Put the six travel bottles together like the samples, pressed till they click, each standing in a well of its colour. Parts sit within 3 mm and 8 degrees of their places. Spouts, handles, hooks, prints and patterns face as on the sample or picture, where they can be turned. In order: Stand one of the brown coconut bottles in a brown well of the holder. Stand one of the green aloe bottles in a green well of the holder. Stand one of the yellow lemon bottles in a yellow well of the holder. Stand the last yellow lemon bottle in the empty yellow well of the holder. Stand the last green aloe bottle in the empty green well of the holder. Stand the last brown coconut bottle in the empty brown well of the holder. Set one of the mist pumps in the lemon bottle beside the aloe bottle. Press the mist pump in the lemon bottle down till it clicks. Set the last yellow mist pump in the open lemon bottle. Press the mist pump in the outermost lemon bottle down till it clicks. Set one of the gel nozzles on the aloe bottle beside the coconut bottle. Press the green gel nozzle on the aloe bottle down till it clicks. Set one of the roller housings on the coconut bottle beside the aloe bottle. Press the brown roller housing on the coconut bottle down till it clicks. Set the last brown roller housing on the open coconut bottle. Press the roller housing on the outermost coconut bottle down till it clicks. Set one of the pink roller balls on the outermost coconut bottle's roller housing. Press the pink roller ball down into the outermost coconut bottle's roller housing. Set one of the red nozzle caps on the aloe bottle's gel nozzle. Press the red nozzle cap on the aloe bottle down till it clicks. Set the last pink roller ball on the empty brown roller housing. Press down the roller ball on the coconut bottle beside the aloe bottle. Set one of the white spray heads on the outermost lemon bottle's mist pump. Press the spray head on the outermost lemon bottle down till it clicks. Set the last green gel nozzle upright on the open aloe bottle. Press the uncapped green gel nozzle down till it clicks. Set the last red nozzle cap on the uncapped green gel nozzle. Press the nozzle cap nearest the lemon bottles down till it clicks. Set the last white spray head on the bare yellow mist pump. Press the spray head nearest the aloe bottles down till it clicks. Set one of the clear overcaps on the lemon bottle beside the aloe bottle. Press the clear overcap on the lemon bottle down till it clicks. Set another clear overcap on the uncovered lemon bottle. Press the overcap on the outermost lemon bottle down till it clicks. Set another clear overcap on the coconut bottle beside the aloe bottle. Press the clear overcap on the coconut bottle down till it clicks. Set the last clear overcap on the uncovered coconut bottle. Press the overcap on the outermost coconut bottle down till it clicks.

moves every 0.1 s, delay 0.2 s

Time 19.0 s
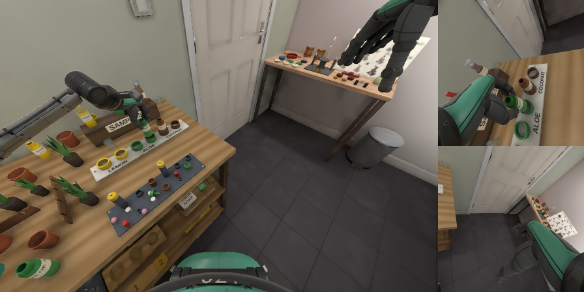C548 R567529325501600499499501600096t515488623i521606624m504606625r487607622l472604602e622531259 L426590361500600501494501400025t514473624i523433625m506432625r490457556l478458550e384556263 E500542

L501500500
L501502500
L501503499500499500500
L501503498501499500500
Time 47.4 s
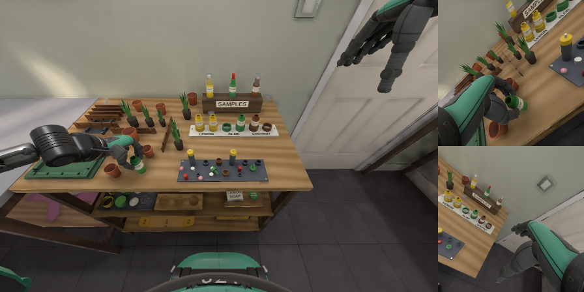C548 R567529325501600499499501600096t515488623i521606624m504606625r487607622l472604602e622531259 L428600324500600501488501401027t515475625i524433626m507433625r490460566l478461560e371534236 E500542

L500485500r500500497l501500497
L500469501t501490498i499506499m499506498r500500497
L503456502500501500500r500500497l500500498
L508450505500502500500r500500497l500500498
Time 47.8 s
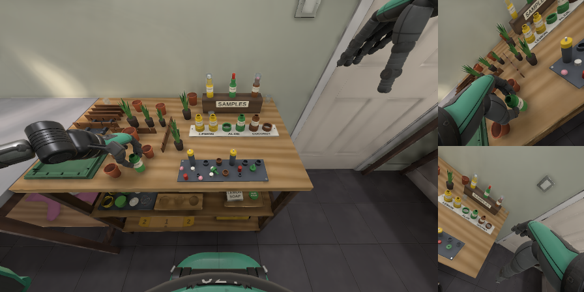C548 R567529325501600499499501600096t515488623i521606624m504606625r487607622l472604602e622531259 L428594324500600501488501401026t515473624i523432625m506433625r490460562l479461557e371531235 E500542

L517452512500504500500r500500497l500500498
L527459519500504500500
L535468525499504500500t500489498r500499498l500499498e519550559
L540476529499504500500e528543564
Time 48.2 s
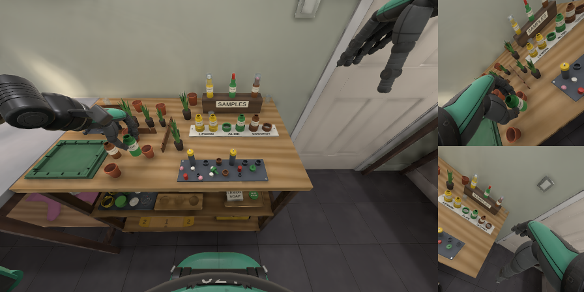C548 R567529325501600499499501600096t515488623i521606624m504606625r487607622l472604602e622531260 L435575329500600501484501401025t515473624i523433625m506433625r491460559l479460554e373540244 E500542

L544483530500504500500
L546488530501504500500r499499498l500499498
L546493530501504500500
L546497530500504500500
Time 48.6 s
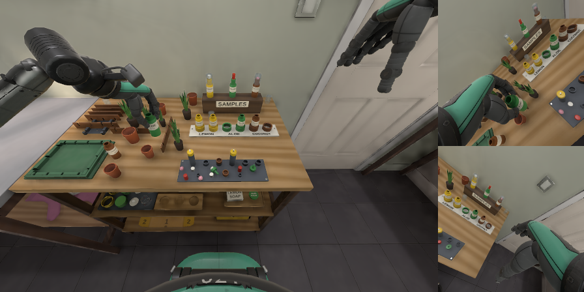C548 R567529325501600499499501600096t515488623i521606624m504606625r487607622l472604602e622531259 L453566342500600500478500402025t515473624i523433625m506433625r490459557l478459552e387554269 E500542

L546501531500503500500r500498499
L546504531501503500500
L546508531501504500500
L545511531501504500500
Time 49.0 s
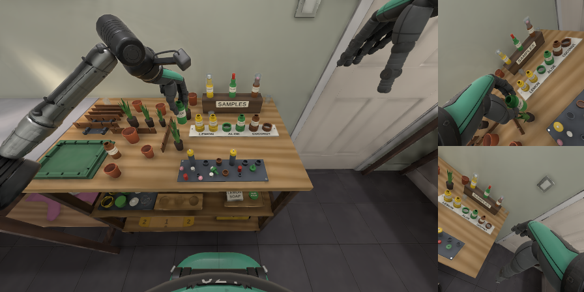C548 R567529325501600499499501600096t515488623i521606624m504606625r487607622l472604602e622531259 L472566355500600500473500404025t515473624i523433625m506433625r490457556l478459551e404556287 E500542

L544514530501504499500
L543517529501504499500
L541522529501503499500
L539526528501503499500
